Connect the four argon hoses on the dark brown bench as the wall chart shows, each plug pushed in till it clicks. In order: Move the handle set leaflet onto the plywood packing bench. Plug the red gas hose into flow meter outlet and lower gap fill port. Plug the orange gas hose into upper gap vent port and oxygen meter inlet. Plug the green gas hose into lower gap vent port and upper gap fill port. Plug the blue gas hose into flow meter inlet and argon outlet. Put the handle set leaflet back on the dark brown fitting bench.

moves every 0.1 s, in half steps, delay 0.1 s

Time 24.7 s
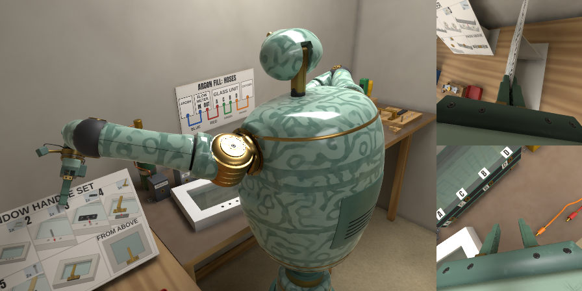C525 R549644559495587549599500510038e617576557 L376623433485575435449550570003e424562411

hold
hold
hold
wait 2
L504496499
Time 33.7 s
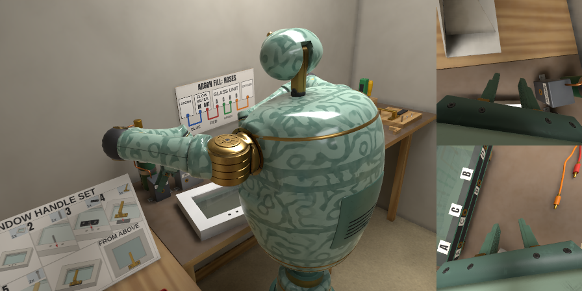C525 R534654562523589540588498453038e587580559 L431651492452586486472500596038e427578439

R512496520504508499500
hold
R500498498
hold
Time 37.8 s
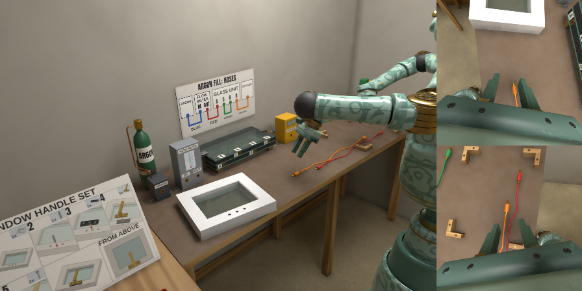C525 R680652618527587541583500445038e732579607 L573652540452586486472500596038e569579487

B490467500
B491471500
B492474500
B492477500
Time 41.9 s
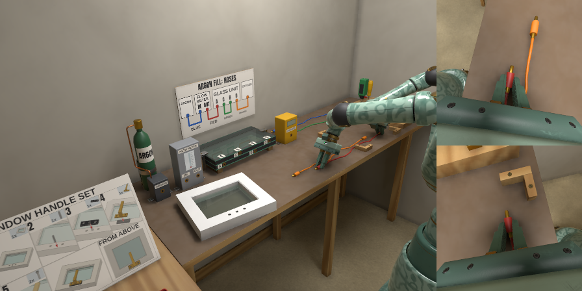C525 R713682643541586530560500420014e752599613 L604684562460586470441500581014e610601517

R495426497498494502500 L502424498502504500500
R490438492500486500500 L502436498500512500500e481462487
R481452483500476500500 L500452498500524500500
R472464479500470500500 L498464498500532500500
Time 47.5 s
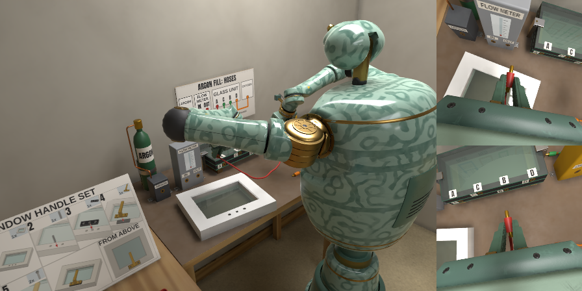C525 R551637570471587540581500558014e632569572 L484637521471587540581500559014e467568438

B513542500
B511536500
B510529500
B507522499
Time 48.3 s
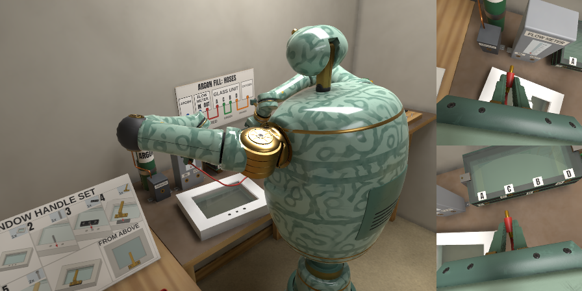C525 R526637562471587540581500558014e607569564 L459637513471587540581500559014e442568430

hold
hold
hold
hold
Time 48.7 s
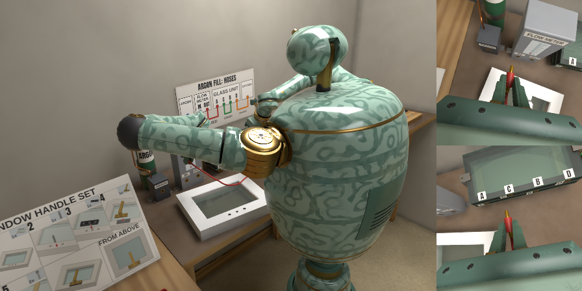C525 R526637562471587540581500558014e607569564 L459637513471587540581500559014e442568431

hold
hold
R494514499 L512526520
R484528501 L522554541
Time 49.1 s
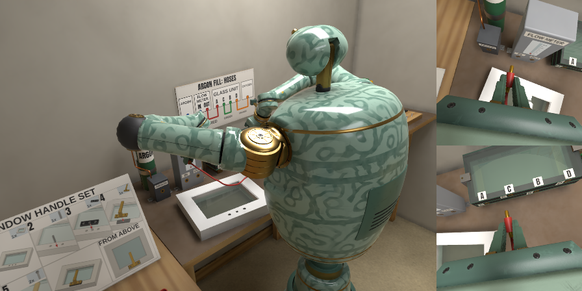C525 R526637562471587540581500558014e607569564 L459637513471587540581500559014e442568430

R480538504 L528570554
R480538504 L528568554
R482536501 L530566552
R482534499 L529566550
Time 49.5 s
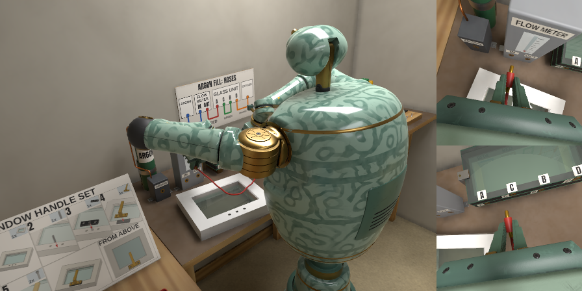C525 R522644562472587540581500558014e602574564 L464650523471587539581501559014e445575444

R482536499 L527566550
R480536502 L525566550
R480536502500498502500 L520560545
R482536501 L513554536
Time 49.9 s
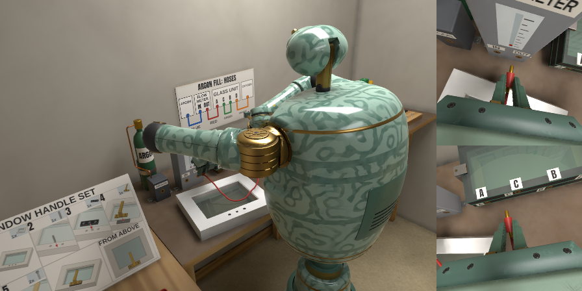C525 R518652563472587540581500558014e597579563 L469664533471587540581500559014e450584457

R482536499 L503544526
R484534499 L495534517502500500500
R490520500 L494520509
hold
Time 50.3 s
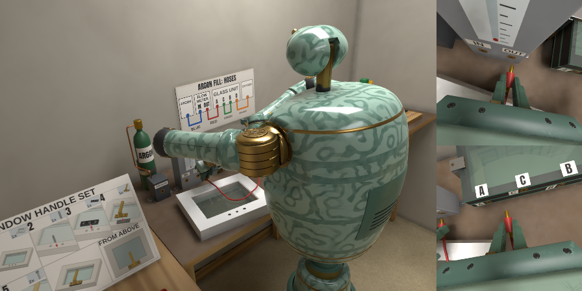C525 R514660563471587540581500559014e593584562 L470674539471587540581500559014e455592462

R500498500
hold
hold
L496498501
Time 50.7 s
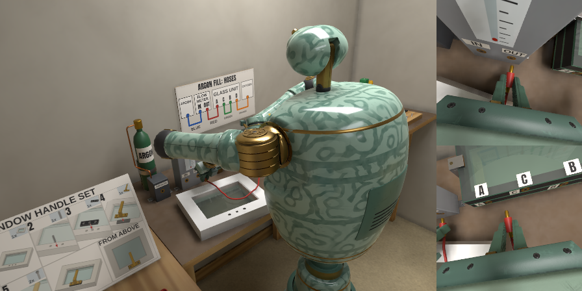C525 R513661563470587540581500559014e593585562 L470675540471587541581500559014e455592462

L492496501
L491496504
L491498508
L494498509
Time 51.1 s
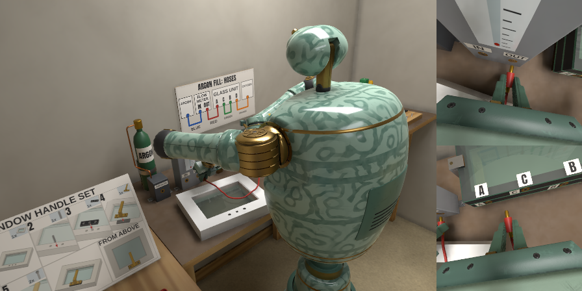C525 R513661563470587540581500559014e593585562 L468675541471587540581500559014e455592462

L496498509
L493498507
L493500507
L493500507
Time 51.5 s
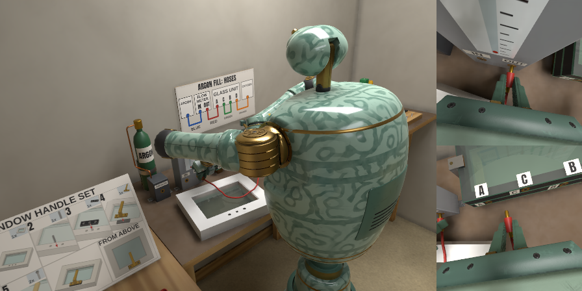C525 R513661563470587540581500559014e593585562 L467675542471587540581500559014e455592463

L494498509
L494496511
L492496514
L491496516
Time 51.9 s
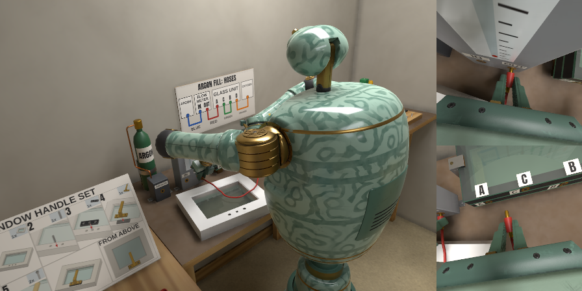C525 R514660563470587540581500559014e593585562 L466675543471587539581500559014e456593463

L489496516
L500500500500500500500
L500498500502500502500
hold
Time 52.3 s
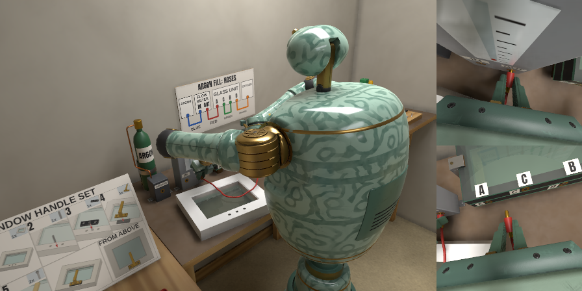C525 R513660563470587540581500559014e593585562 L466675544471587539581500559014e456593464

hold
hold
hold
L497496507502500502500
L492496514
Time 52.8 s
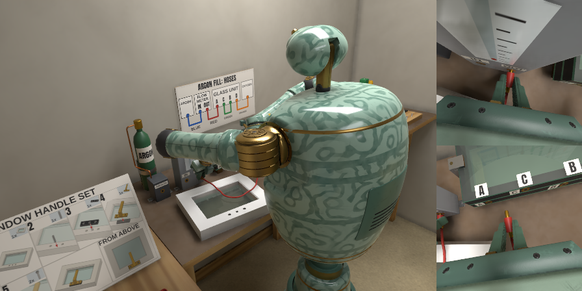C525 R513661563470587540581500559014e593585562 L466675544471587539581500559014e456593464

L489496518
L486496523
L482496526505502503500
L480496526
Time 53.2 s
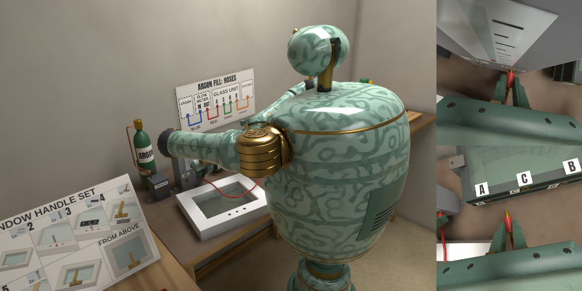C525 R514660563470586541581500559014e593585562 L466675544471588538580500560014e457593465

hold
L482496526
hold
hold
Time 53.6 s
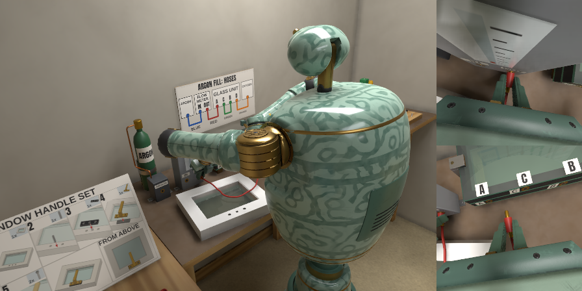C525 R514660563470586541581500559014e593585562 L465675545472588538581501559014e457593465

L487496519
L492496514
L497496507
L501496504505500503510
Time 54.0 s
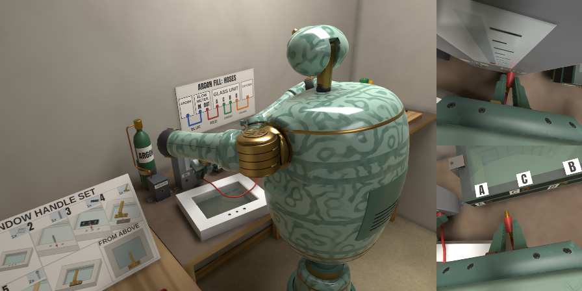C525 R514660563470587540581500559014e593585562 L465675545471588539581501559014e457593465

L500496502
hold
hold
hold
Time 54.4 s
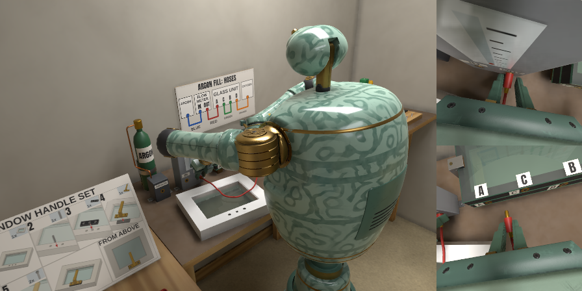C525 R513661563470587540581500559014e593585562 L465674546470587540581501559024e456593465

hold
hold
L512500486
L523504469500502498500
L525506467
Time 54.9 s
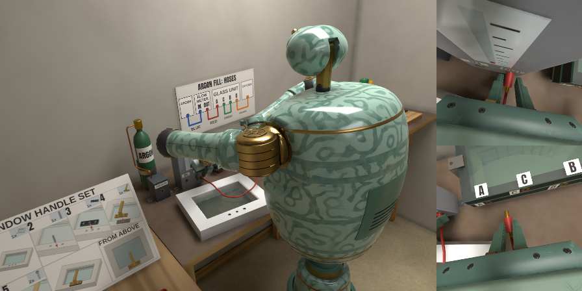C525 R513661563470587540581500559014e593585562 L466675545470586540581501559024e456593464

L520508474
L512506486
L505502493
hold
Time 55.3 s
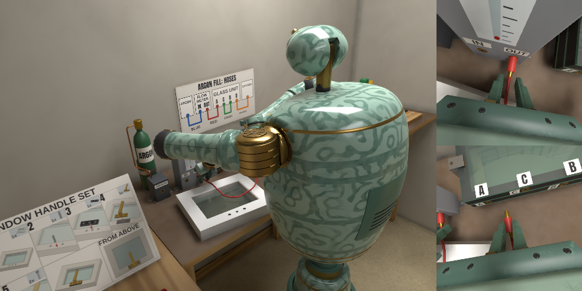C525 R513661563470587540581500559014e593585562 L470676539471587540581500558024e455593462

L500498500500500500476
hold
hold
hold
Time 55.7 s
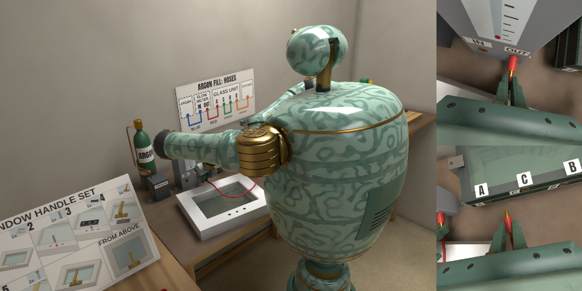C525 R513661563470587540581500559014e593585562 L470676539471587540581500558006e455593462

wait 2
L497498505
L494498509
L492498512
hold
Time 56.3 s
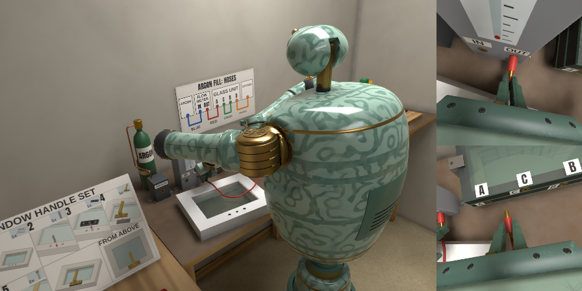C525 R514660563470587540581500559014e593585562 L470676539471587540581500558005e455593462

hold
L495498505
L498498502
L500498500
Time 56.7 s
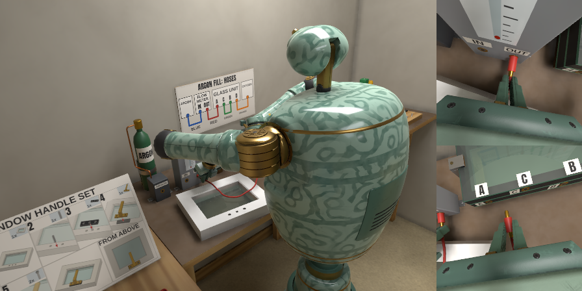C525 R514660563470587540581500559014e593585562 L470676539472587540581500558005e455593462

L500498502502500502525
hold
hold
L500500498
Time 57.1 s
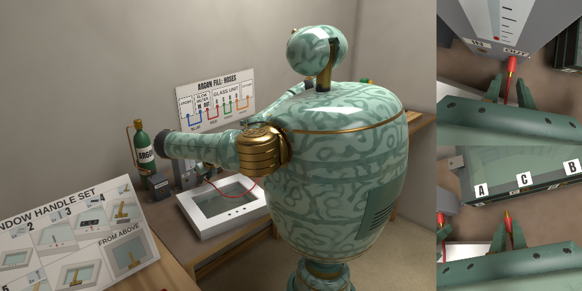C525 R513661563470587540581500559014e593585562 L470676539471587540581500559030e455593462

L500496498
L503480493
L508460490
L510450488
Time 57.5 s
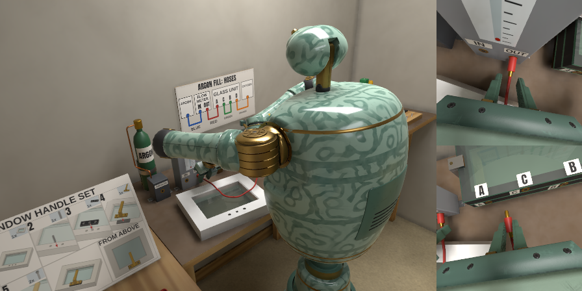C525 R513661563470587540581500559014e593585562 L470673539471587541581500559030e454592462

R495502497 L509450482
R468516492 L498454456
R438532485 L489458429
R430540484 L482462414
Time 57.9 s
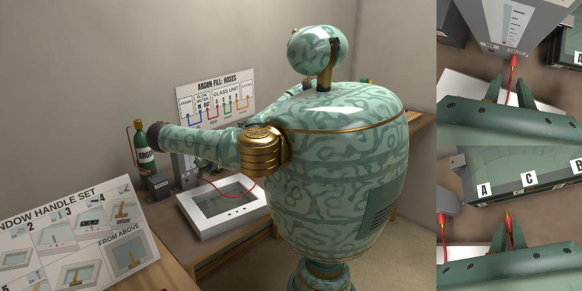C525 R509663563471587540581500559014e590586561 L471663532471586541581500558030e451584458

R441540490 L484462409
R464538502 L486462411
R481534509 L487464417
R491520508 L492478447
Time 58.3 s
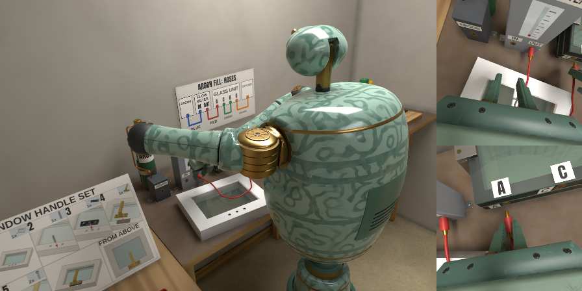C525 R499671562471587540581500559014e579593556 L467655514471586541581500558030e444577442

hold
L499500496
R502500502 L500500500
hold
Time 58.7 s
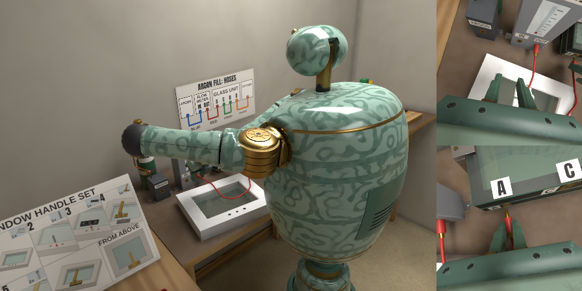C525 R498673563470587540581500559014e578595555 L467653509471587541581500558030e442575435

hold
R500500502
R501498508502502500500
R502498510
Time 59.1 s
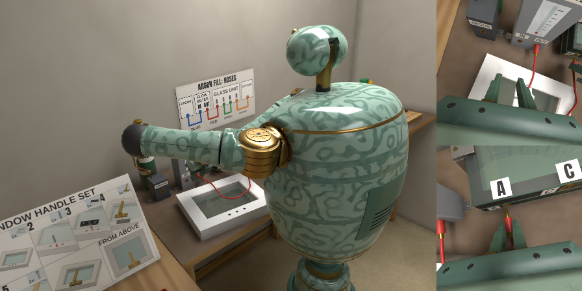C525 R498673563470587540581500559014e578595555 L467653509471587541581500559030e442575435

R497498509
R496498509
R493498507
R493498507
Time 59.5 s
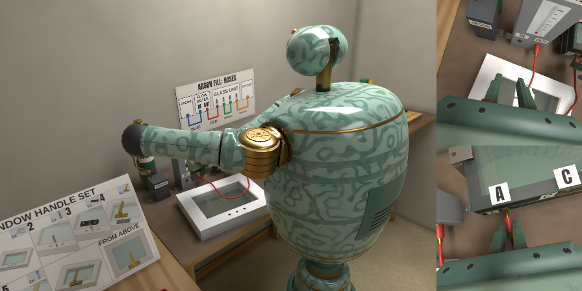C525 R497673565471586541581500558014e578595555 L467653509471587541581500559030e442575435

R495500507
R495500507
R494500509
R492500514500500500500
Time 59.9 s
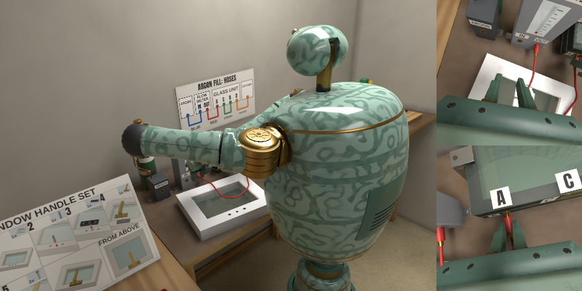C525 R496673566471586541581500558014e577596554 L467653509471587541581500559030e442575435

R491500516
R500500500
hold
hold
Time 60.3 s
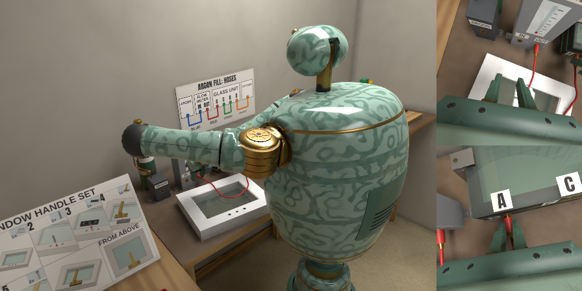C525 R496673567471586541581500558014e577596554 L467654509471587540581500559030e442575435

hold
hold
hold
R504500497498500498510
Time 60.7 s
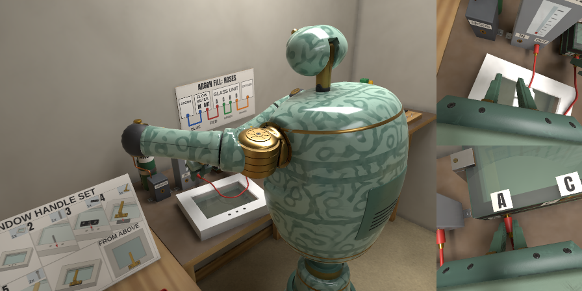C525 R496673567471586541581500558014e577596554 L467654509471587540581500559030e442575435

hold
R502498498500500500500
hold
hold
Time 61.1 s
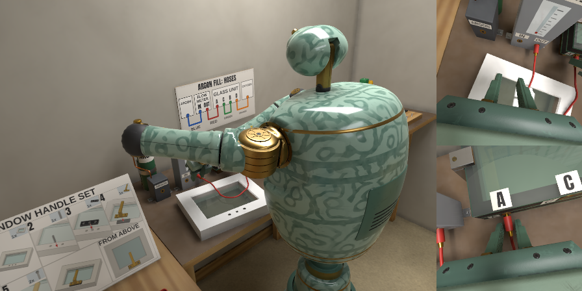C525 R496673567471587541581500558024e577596554 L467653509471587541581500559030e442575435

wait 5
R510500488
R516502479500498500500
R516504479
R512506486
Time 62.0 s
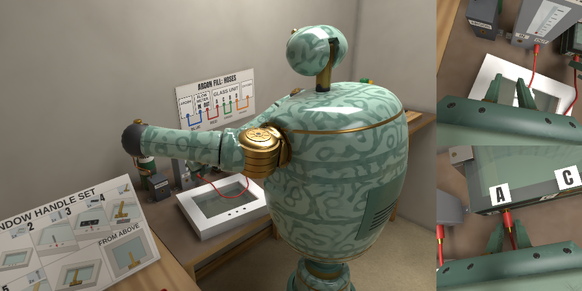C525 R497673564471587541581500559024e578595555 L467654509471587541581500559030e442575435

R507506493
hold
R502500500
R502498500500500500476
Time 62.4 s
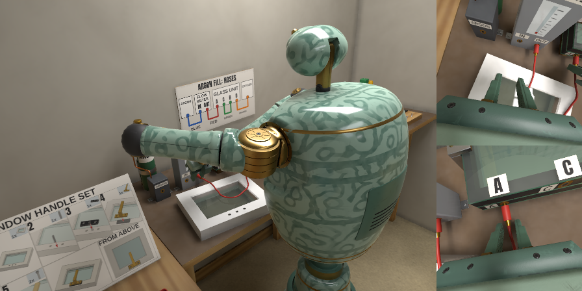C525 R499674563471587541581500559024e579595555 L467654509471587541581500559030e442575435

hold
hold
hold
hold
hold
